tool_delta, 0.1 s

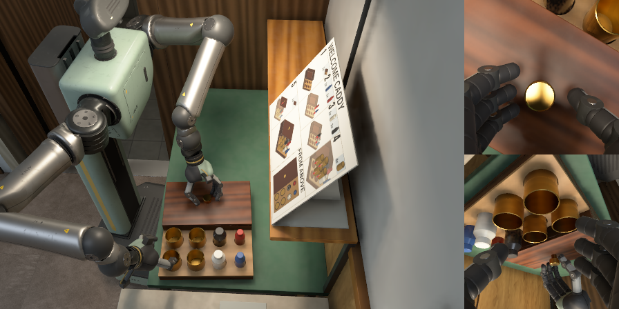R -211 1095 498, 31 83 46, -84 1 55, 66, tips 0 -43 145, 23 41 147, 0 41 147, -23 41 147. L -90 1159 732, 21 91 -35, -89 3 -45, 51, tips 0 36 145, 23 -30 147, 0 -33 146, -23 -30 146. Base. Camera 2065, 0 78 62, 100 0 0

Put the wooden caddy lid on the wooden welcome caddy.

R500500500500500500501t500500500i500500500m500500500r500500500 L500500500500500500496t500498501i500499500m500501500r500499500 B500500500
